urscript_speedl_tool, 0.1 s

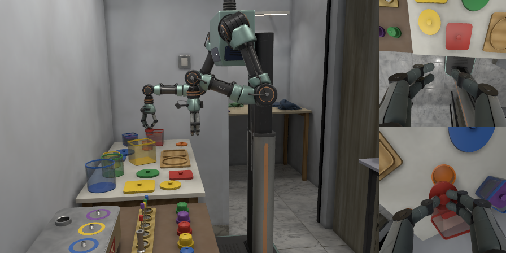R -266 382 2036, -2 100 1, -90 -3 43, 9, tips 0 -13 143, 12 14 145, -12 13 145. L 13 291 1427, 0 100 0, -7 0 100, 31, tips 0 24 146, 12 -23 147, -12 -23 147. Base. Camera 1323, -1 19 98, 100 3 0

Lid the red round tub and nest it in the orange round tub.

speedl(in_tool([0.072, 0.018, 0.059, 0.00, 0.00, 0.00]), a=5) # right
rq_move(255) # right
set_thumb([0.000, 0.000, 0.000]) # right
set_index([0.000, 0.000, 0.000]) # right
set_middle([0.000, 0.000, 0.000]) # right
speedl(in_tool([0.000, 0.000, 0.000, 0.00, 0.00, 0.00]), a=5) # left
rq_move(193) # left
set_thumb([0.000, 0.000, 0.000]) # left
set_index([0.000, 0.000, 0.000]) # left
set_middle([0.000, 0.000, 0.000]) # left
set_base([0.000, 0.000, 0.00])
